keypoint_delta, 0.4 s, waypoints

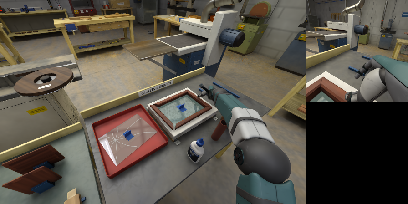R 329 524 643, -34 79 51, 74 -11 67, 25, tips 15 19 124, 15 74 126, 6 44 74. Base. Head 59 43. Camera 622, 0 68 73, 100 0 0

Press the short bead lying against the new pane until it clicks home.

R500524502508501503500501498t500500500i500499500m500500499
